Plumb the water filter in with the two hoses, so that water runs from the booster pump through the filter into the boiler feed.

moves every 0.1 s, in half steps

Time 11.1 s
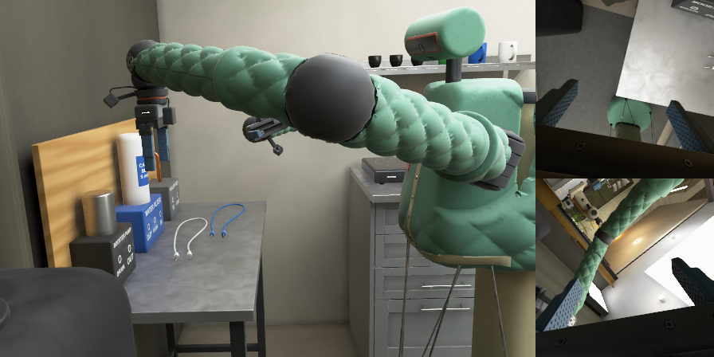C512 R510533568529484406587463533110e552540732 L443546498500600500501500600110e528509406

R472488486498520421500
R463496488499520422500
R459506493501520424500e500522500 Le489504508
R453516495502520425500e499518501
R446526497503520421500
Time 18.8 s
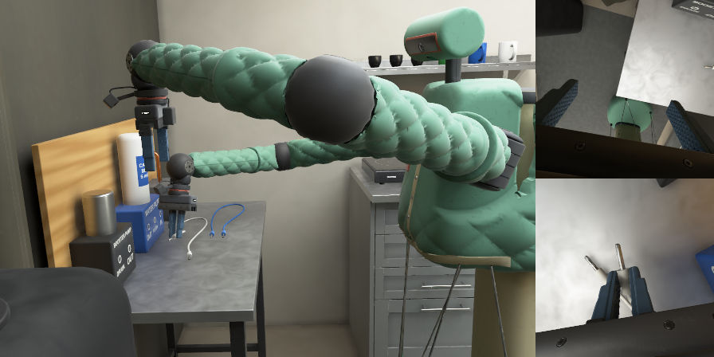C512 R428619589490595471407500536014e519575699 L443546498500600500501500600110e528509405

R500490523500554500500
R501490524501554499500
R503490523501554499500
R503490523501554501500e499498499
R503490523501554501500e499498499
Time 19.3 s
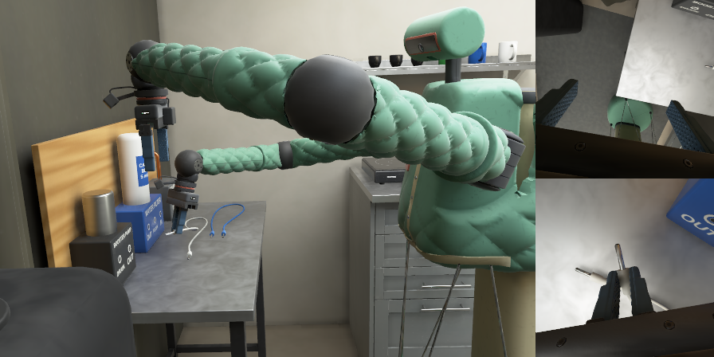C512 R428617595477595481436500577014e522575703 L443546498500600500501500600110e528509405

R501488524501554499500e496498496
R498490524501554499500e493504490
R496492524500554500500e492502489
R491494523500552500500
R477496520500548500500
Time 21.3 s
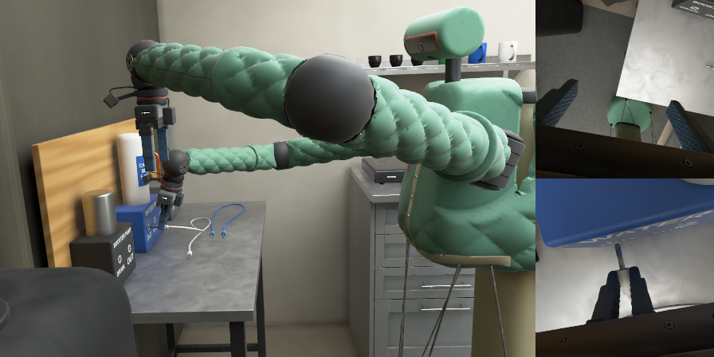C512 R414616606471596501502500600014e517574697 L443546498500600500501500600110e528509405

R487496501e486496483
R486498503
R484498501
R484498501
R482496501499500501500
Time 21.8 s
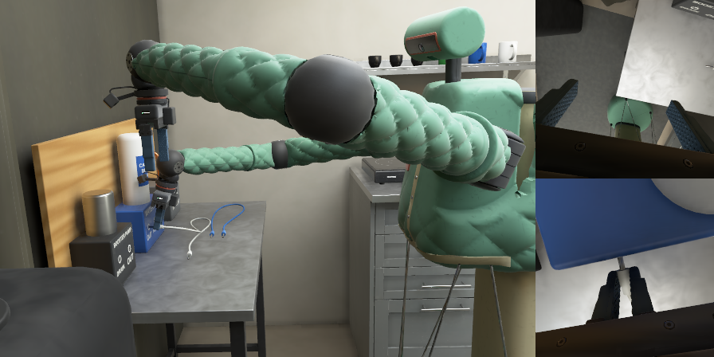C512 R410616606472596501502500600014e515573695 L443546498500600500501500600110e528509405

R479496501
R480496503
R475498503
R475498503
R482498501
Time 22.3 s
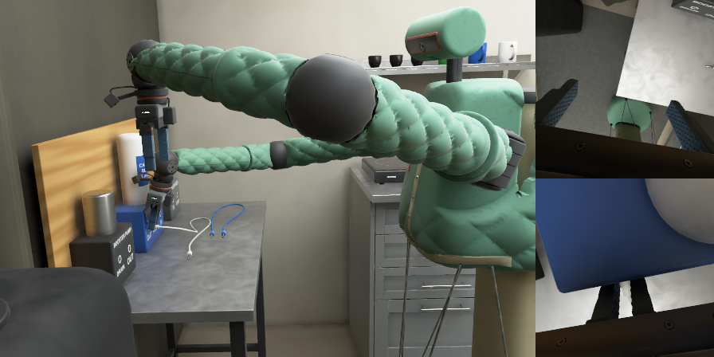C512 R406616606473596500502500600014e513573692 L443546498500600500501500600110e528509406

R489496503
R491496503
R497496503
R500496503
R503496503
R504496501
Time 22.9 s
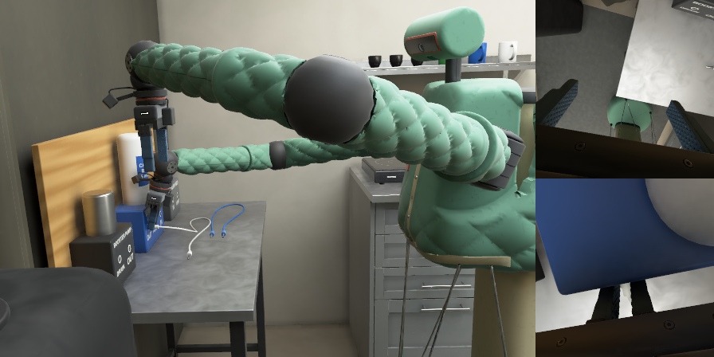C512 R406616606473596500502500600014e514573693 L442547498500600500501500600110e528509405

R506496500
hold
hold
hold
R504496501500500500500
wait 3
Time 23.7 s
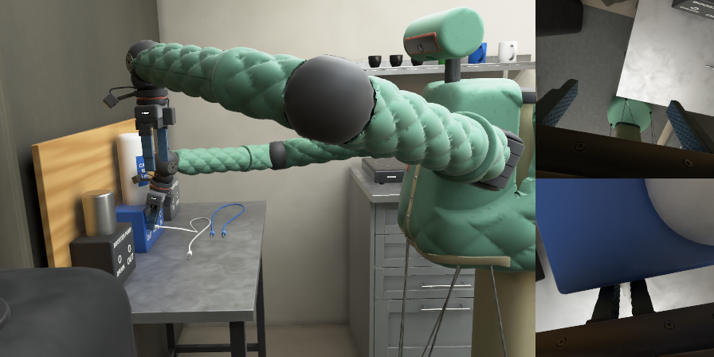C512 R406616606472596500502500600014e514573693 L443546498500600500501500600110e528509405

R504496501500500500510
R504496501500500500507
hold
hold
R504498501
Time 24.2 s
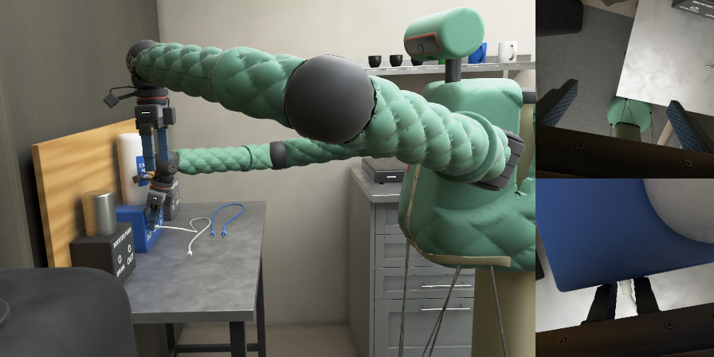C512 R406616606472596500502500600021e514573693 L443546498500600500501500600110e528509405

R507498501
R508498500500500503479
R507496501
hold
hold
R504496501
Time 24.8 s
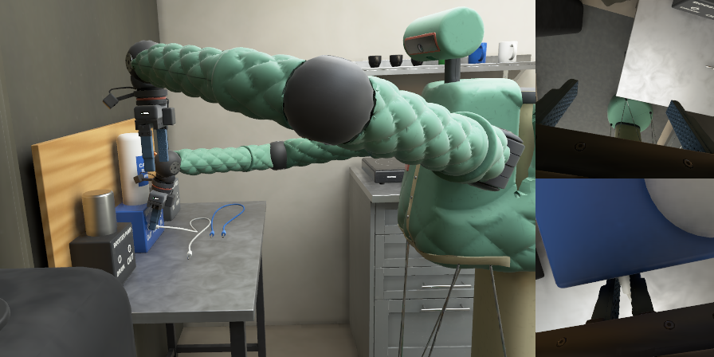C512 R407616606471596500502500600014e515573694 L443546498500600500501500600110e528509405

R501496501
R496496501
R493496501
R490496501
hold
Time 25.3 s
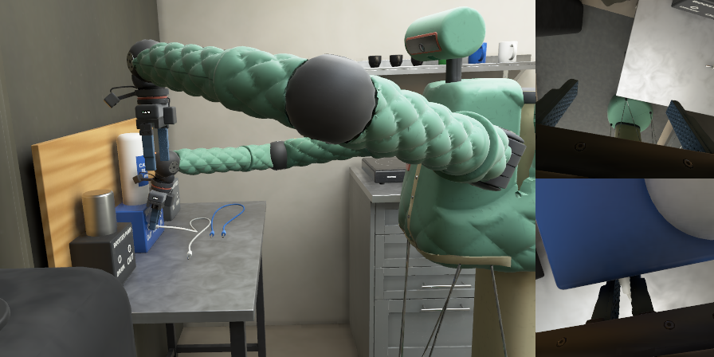C512 R407616606472596500502500600014e514574693 L443546498500600500501500600110e528509405

hold
R500496503
R503496503
R506496503
R507496501
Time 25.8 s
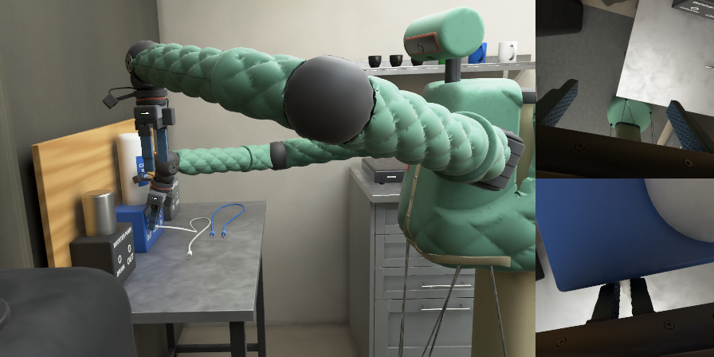C512 R406616606471596500502500600014e514574693 L442547498500600500501500600110e528509405

R510496501
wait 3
R510496501
hold
R510496501
hold
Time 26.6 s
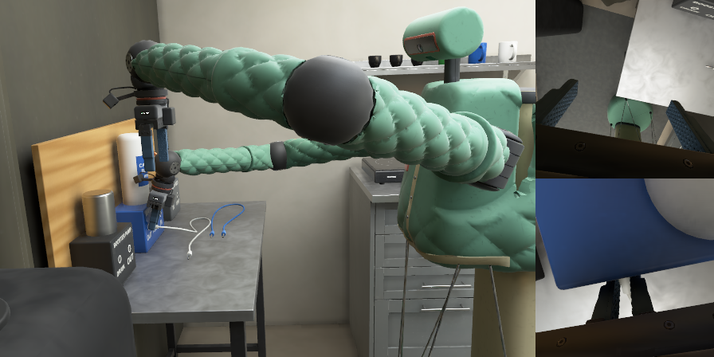C512 R407616606470595500502500600014e515574694 L443546498500600500501500600110e528509405

R503496503500500500500
hold
hold
hold
R501498501500500500500
hold
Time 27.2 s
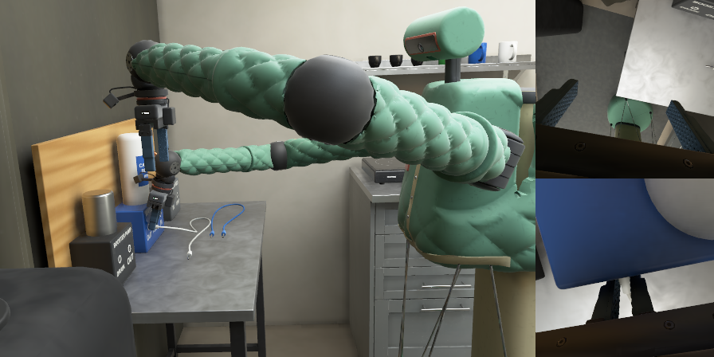C512 R407616606470595500502501600014e515574694 L443546498500600500501500600110e528509405

hold
hold
R501498501500500500520
hold
hold
hold
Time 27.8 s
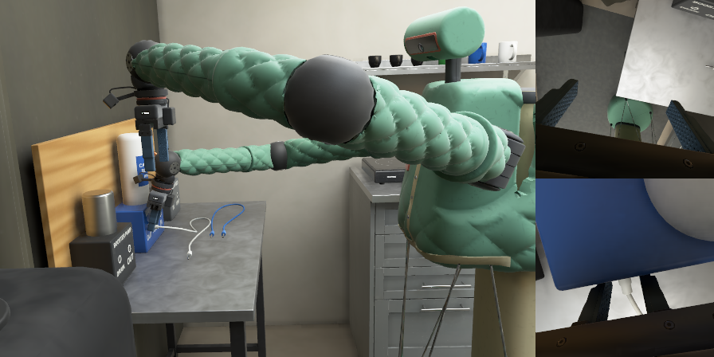C512 R406617606470596500502501600034e515574694 L443546498500600500501500600110e528509405

R504494501
R511478500501500499500
R518460502
R531452509500488500500
R542456517500470500500
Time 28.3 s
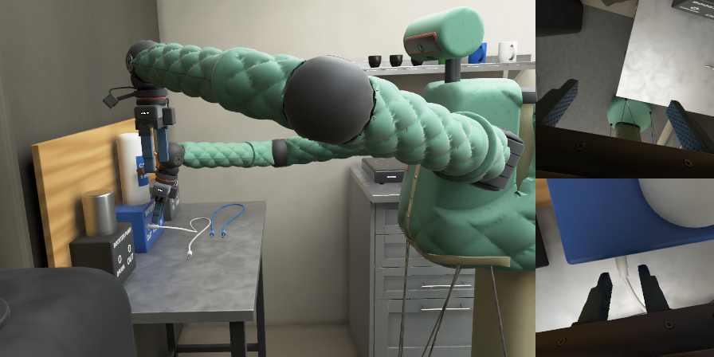C512 R411609608471596499495500600034e516572696 L443546498500600500501500600110e528509405

R545474529500458500500
R545494531499450499500
R545506534499448499500e536502543
R545506534497448500500
R545504534499448501500
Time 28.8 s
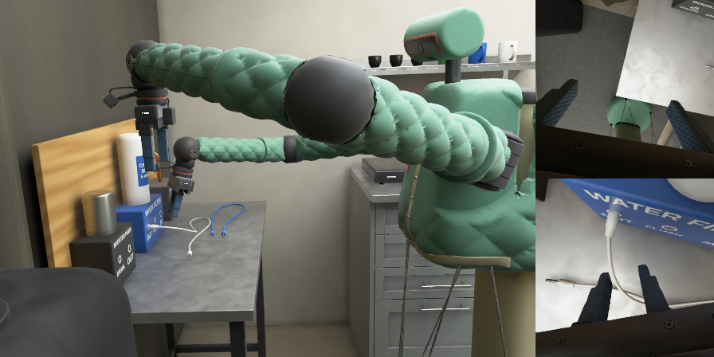C512 R423609616475596485451501587034e527570710 L443546498500600500501500600110e528509405

R546506533500448500500
R548506531499448499500
R546508533499446499500
R548506534500446500500
R546506533500448500500
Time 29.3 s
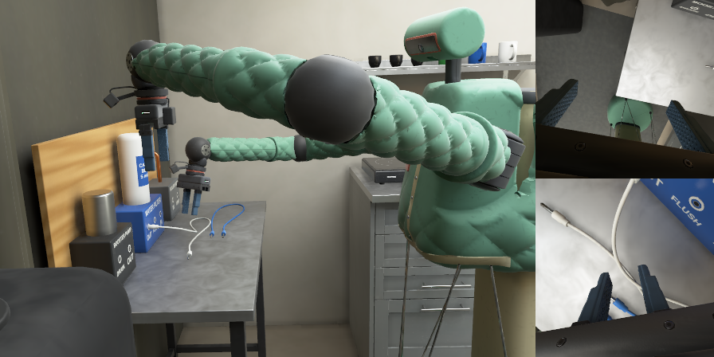C512 R435611625485595474415501553034e538571720 L443546498500600500501500600110e528509405

R548508534499448499500e527498521
R549508536499448499500
R552520539500452500500
R556538540500456500500
R545540534500468500500
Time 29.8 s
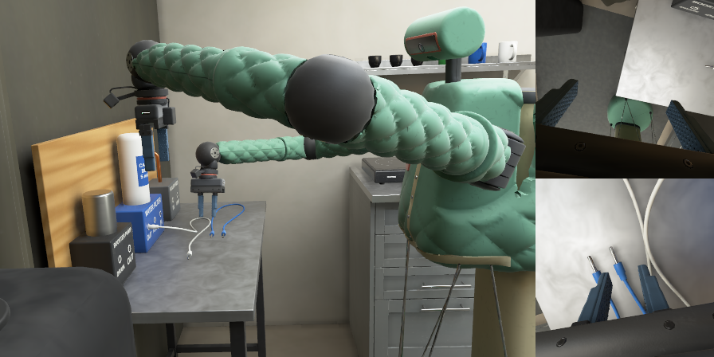C512 R449618635497595470401501512034e550571728 L443546498500600500501500600110e528509405

R531532523500482500500
R517518511
R507506501500498500500
hold
hold
hold
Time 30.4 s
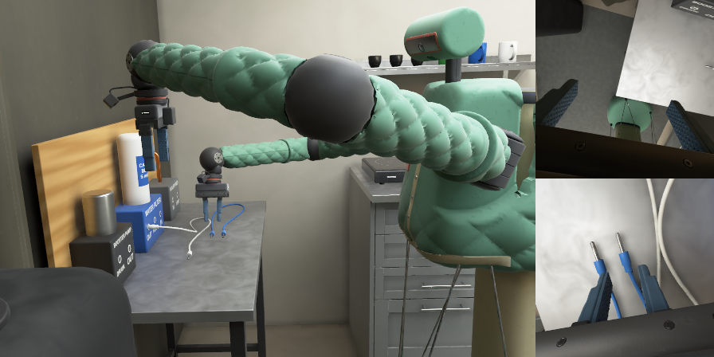C512 R451622638499595469400501506034e553572731 L443546498500600500501500600110e528509405

hold
R500510494500494500500
R500526489500488500500
R499534484499488501500
R497534486499492501500
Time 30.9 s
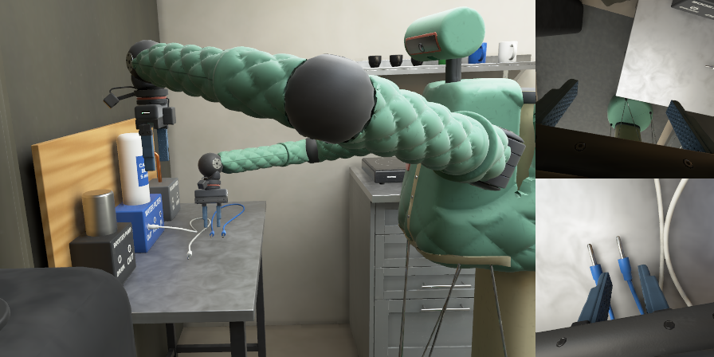C512 R451628635501595469400501499034e552575729 L443546498500600500501500600110e528509405

R500530489500496500500
R503522492
R503512494
R503506494501500501466
hold
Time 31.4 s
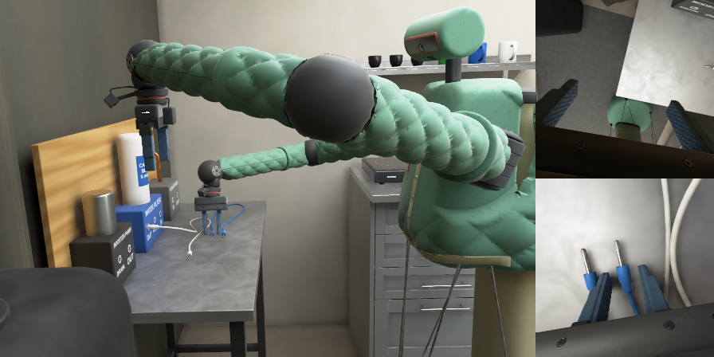C512 R451633634501595469400500498034e551577728 L443546498500600500501500600110e528509405

hold
hold
hold
hold
R501494499
R501480499
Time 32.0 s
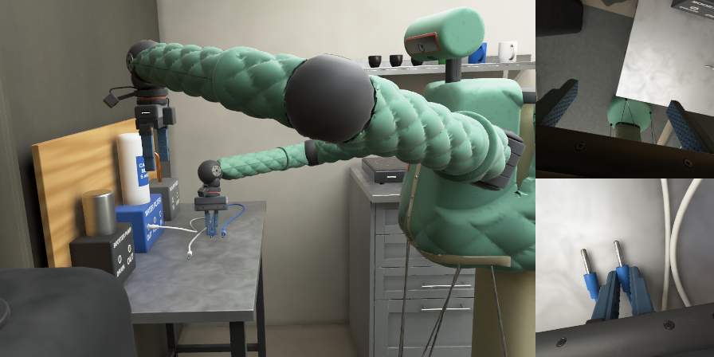C512 R450633634501595469400500498014e551577728 L443546498500600500501500600110e528509405

R501460499500502500500e487486496
R496444501500514500500
R489438503500528500500
R482450504500540500500
R477468506500548500500
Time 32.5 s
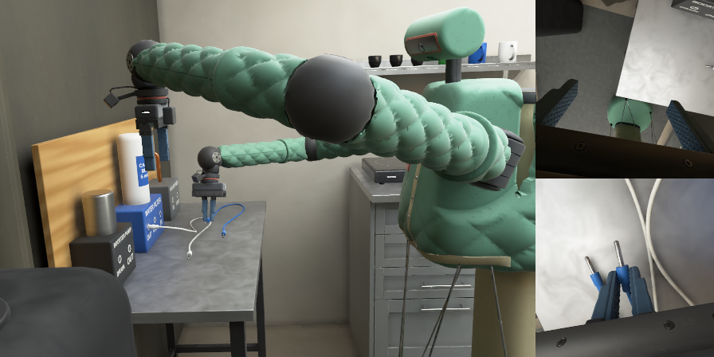C512 R447620635494595470402501521014e551573729 L443546498500600500501500600110e528509405

R477482506500550500500
R477484506500552500500
R479486504501552501500
R479488504501552501500e485498490
R479488504500550500500e483498489
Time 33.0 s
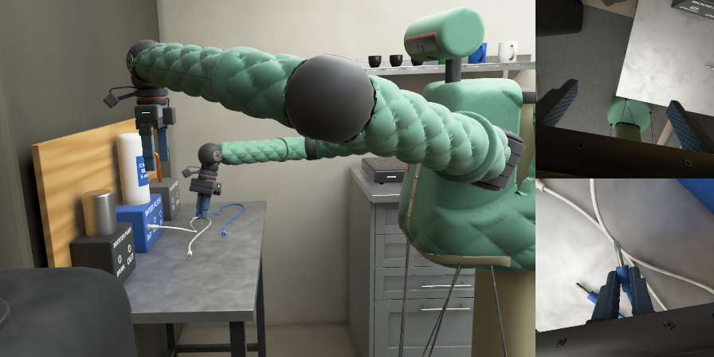C512 R441617636481595476423500564014e550572729 L443546498500600500501500600110e528509405

R479486507500550500500e482502487
R479488507501550501500e475500483
R479488507503552500500
R479488507501552499500
R476490507500552500500
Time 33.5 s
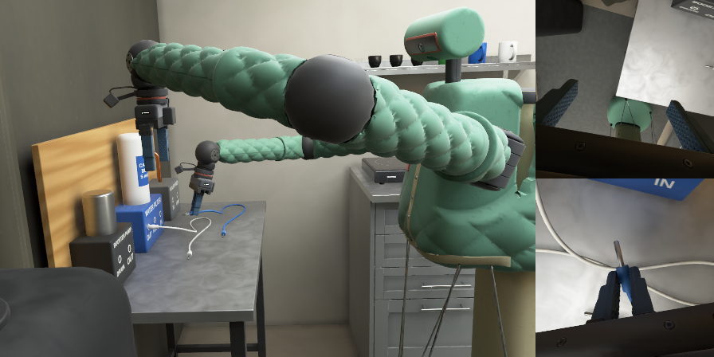C512 R434615639473595488461500592014e547571727 L443546498500600500501500600110e528509405

R473490507500552500500
R467492507500550500500
R460498505501542501500
R453504504501532501500
R455506503500520500500
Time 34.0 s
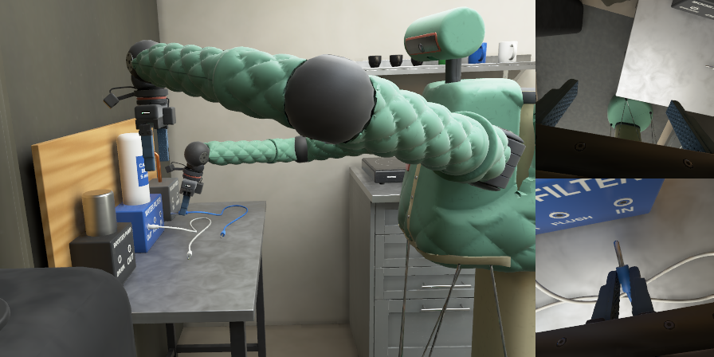C512 R423615640470596499499500600014e540572721 L443546498500600500501500600110e528509405

R462506501500512500500
R479500498
hold
hold
R503496500
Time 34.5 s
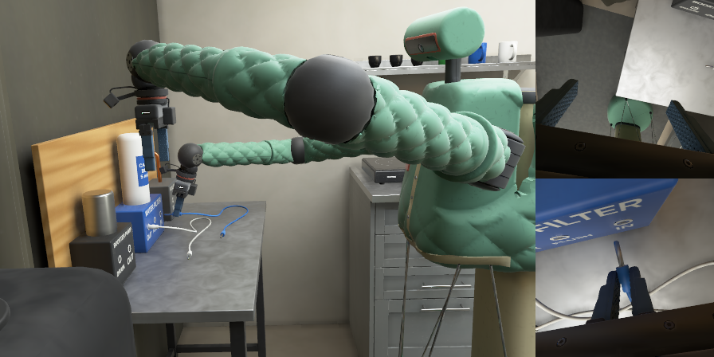C512 R419616641470595500502500600014e536573718 L443546498500600500501500600110e528509405

R501498501
R496498504e486496489
R493498507e486496489
R491496511501502501500
R491496511
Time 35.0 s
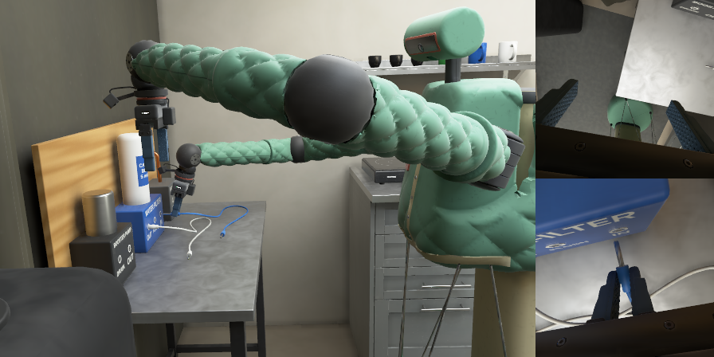C512 R417616643470595501503500600014e536572718 L443546498500600500501500600110e528509405

R491496508500500503500
R490496504
R489496503
R489496500
R487496498
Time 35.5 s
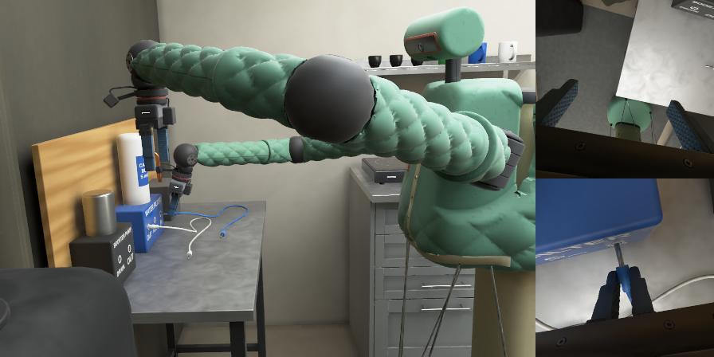C512 R414616644469595501502500600014e535572717 L443546498500600500501500600110e528509405

R487496498
R486496500
R486496500
R483496500
R483496500
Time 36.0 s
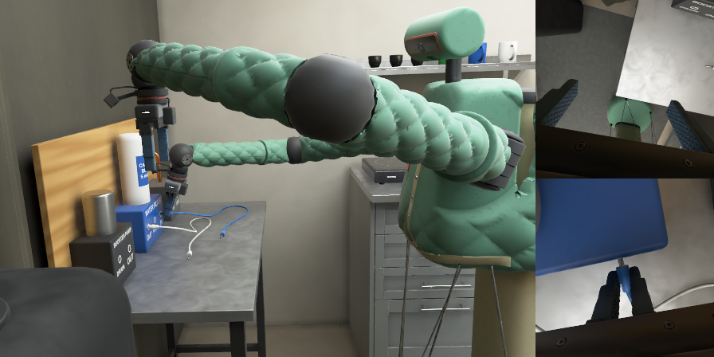C512 R410616644470595501502500600014e532572714 L443546498500600500501500600110e528509405

R482496501
R479496501
R476498501
R479498501
hold
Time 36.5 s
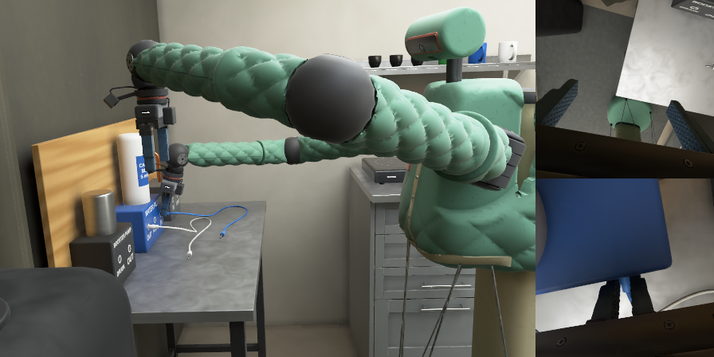C512 R407616644471596501502500600014e530572712 L443546498500600500501500600110e528509406

R487496501
R490496501
R496498501
R499498501
R501498501
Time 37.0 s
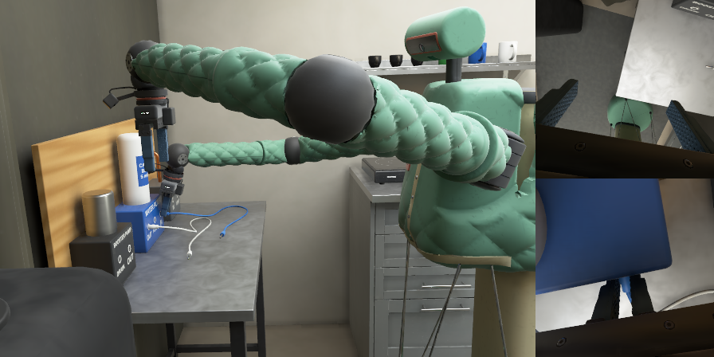C512 R407616644470595501502500600014e530573712 L443546498500600500501500600110e528509406

R503496500
R504496499
hold
hold
hold
R506496500500500500520
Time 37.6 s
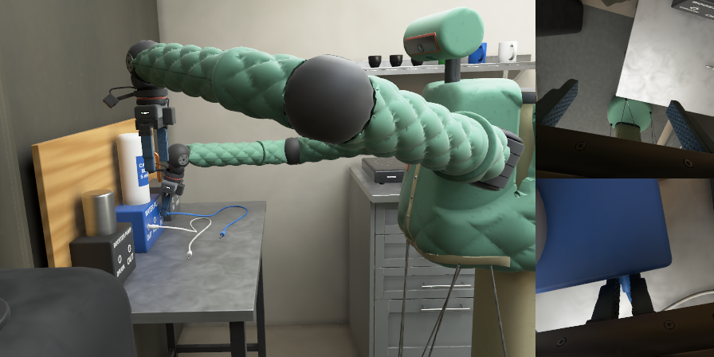C512 R407616644469595501503500600014e531573713 L443546498500600500501500600110e528509405

hold
hold
hold
R504488499
R510470499
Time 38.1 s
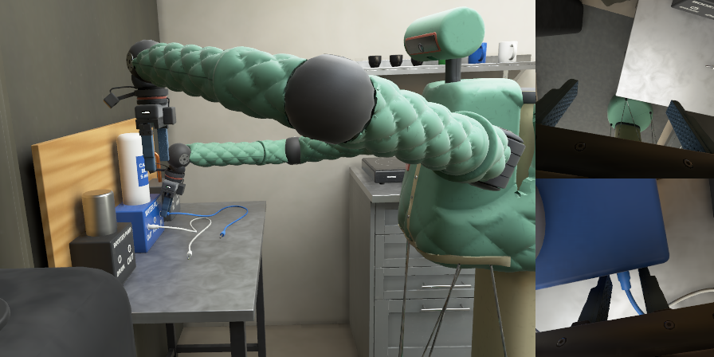C512 R408616644469595501503500600034e531572713 L443546498500600500501500600110e528509405

R523456497500492500500
R538452493500476500500e511484514
R548466492500462500500e520490520
R554486492500452500500e525498523
R554504489500448500500e525506520
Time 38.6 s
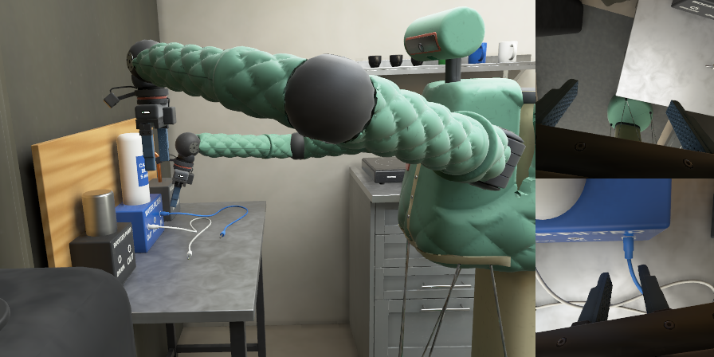C512 R418607642470595493478500597034e537569720 L443546498500600500501500600110e528509405

R554508489500446500500e523506517
R552508488500446500500
R554506489500446500500
R555506490499446499500
R554506489499448499500
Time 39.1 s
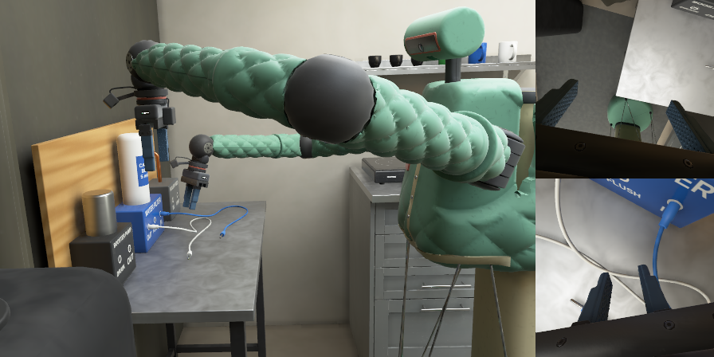C512 R432610640477595480433500574034e546569727 L443546498500600500501500600110e528509405

R554506489500448500500
R555506490500448500500
R557508489500446500500
R555508490500448500500e508500506
R561516491500448500500
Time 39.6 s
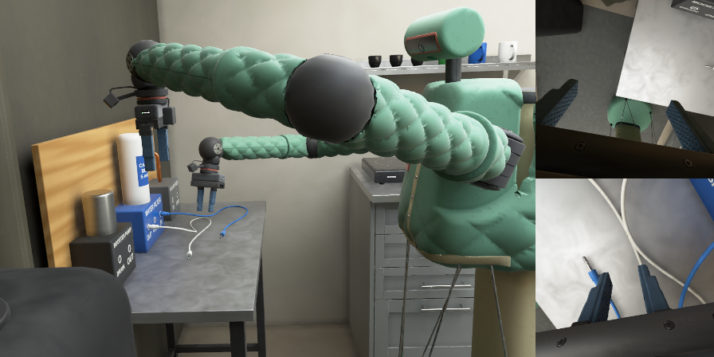C512 R447613637489595471406499533034e553570731 L443546498500600500501500600110e528509405

R567530491500452500500
R564540491499462499500
R547538493499476499500
R528526495501488499500
R511510497
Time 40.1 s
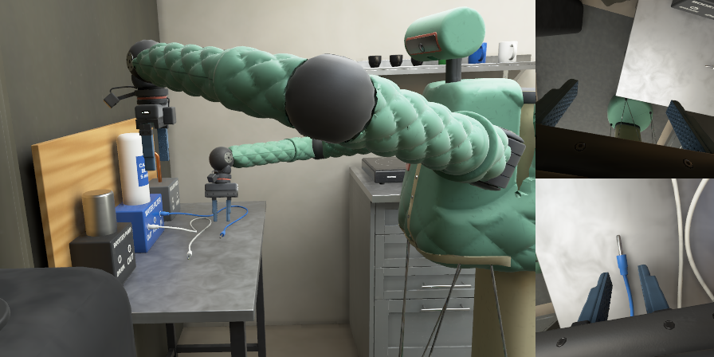C512 R460622636498595469400500504034e558572733 L443546498500600500501500600110e528509405

R506500497
R504496499500500500500
R503496500
hold
R501504496500504500500
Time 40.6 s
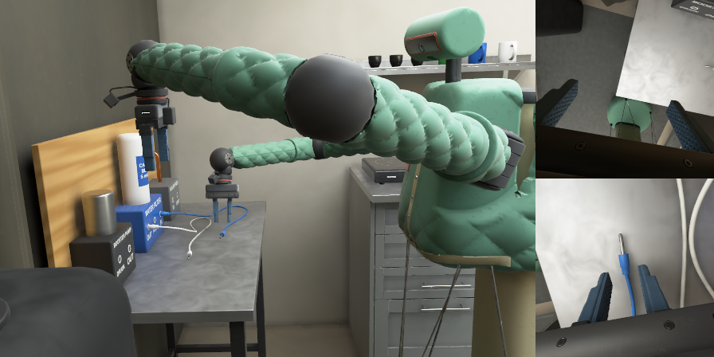C512 R460623636499595469400500504034e559572734 L443546498500600500501500600110e528509405

R501516493500508500500
R501526490500510500500
R500532489500508500500
R502532487500506500500
R501526490
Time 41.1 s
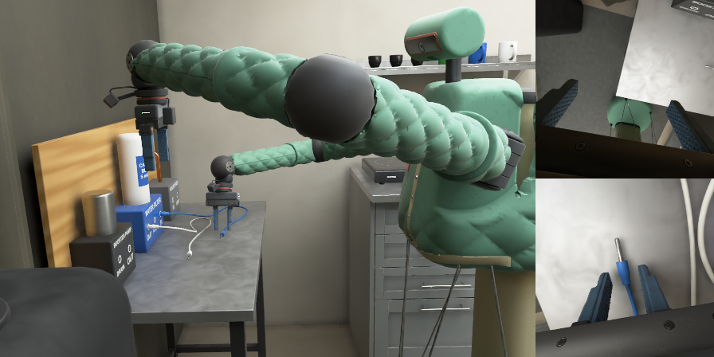C512 R460630633497595469401500511034e558575733 L443546498500600500501500600110e528509405

R501516493
R500508494
R501502496499500501466
hold
R503498497500500500500
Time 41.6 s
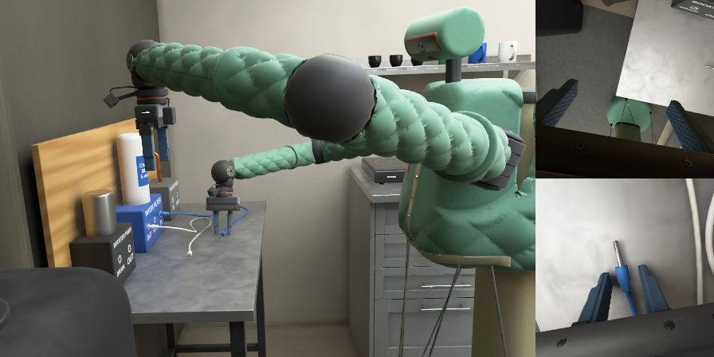C512 R460633633496595469401500512034e558576732 L443546498500600500501500600110e528509405

hold
hold
hold
hold
hold
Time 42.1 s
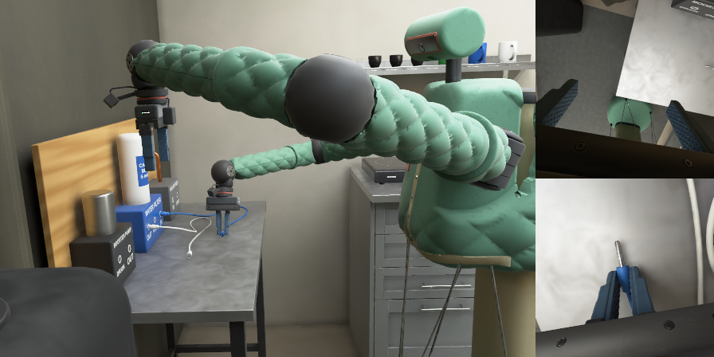C512 R460633632496595469401500512014e558576732 L443546498500600500501500600110e528509405

hold
hold
R501488499
R501468499
R499446490500504500500e482486493
R492432472500514500500e469484486
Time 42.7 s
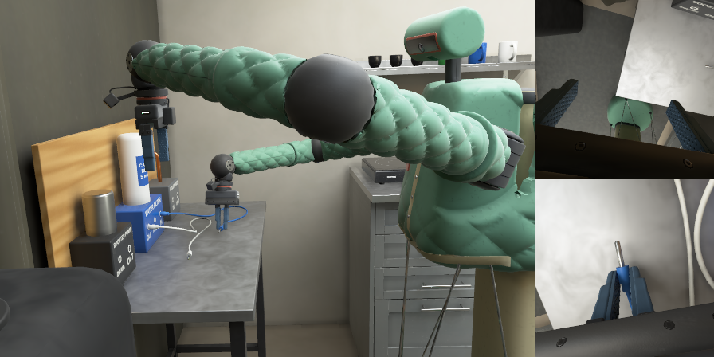C512 R459625631496595469401500514014e557574732 L443546498500600500501500600110e528509405

R481438446500526500500e448492470
R469462421500538500500
R464480404500548500500
R461484398500550500500
R463484399500550500500
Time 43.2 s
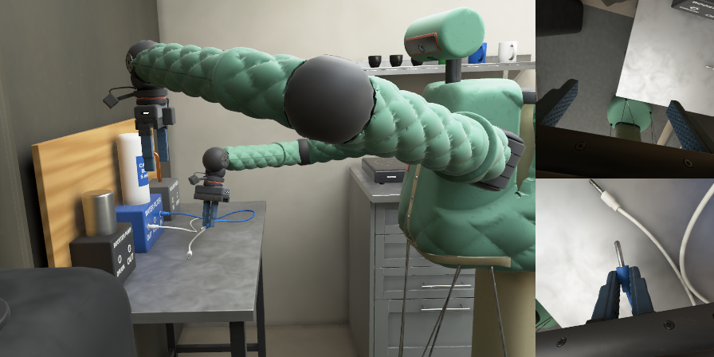C512 R450618608485595473414501551014e541575722 L442546498500600500501500600110e528509406

R462484402501550501500
R462484402501550501500e419514417
R463484399499552501500e417508410
R464484404499552501500
R464484404500550500500
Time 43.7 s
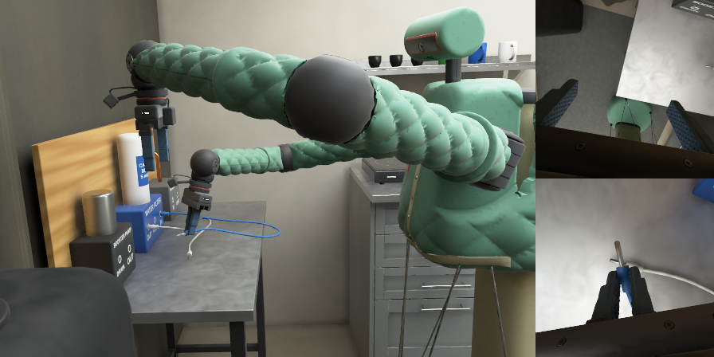C512 R439614582474595483447501585014e521578701 L443546498500600500501500600110e528509405

R464484404500550500500
R464486404501550501500
R464486406500550503500
R462488416500546503500e444500389
R457496436500538500500e457498405
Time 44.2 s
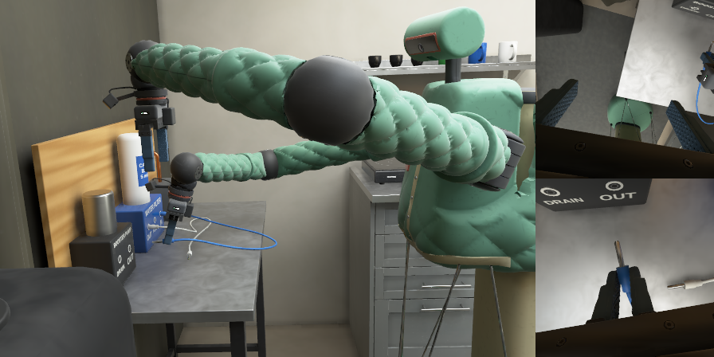C512 R428612557469595497489500599014e504578673 L443546498500600500501500600110e528509405

R452506466500528500500
R452516491499518501500
R458516503499510501500
R470510504499506501500
R487504501
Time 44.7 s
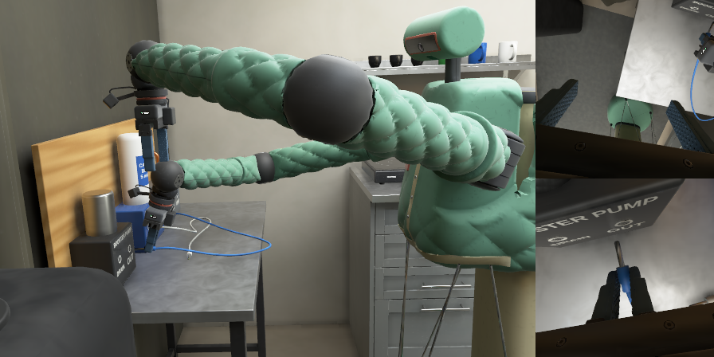C512 R417616554469595500503500600014e499579662 L443546498500600500501500600110e528509405

hold
hold
R503496503
hold
hold
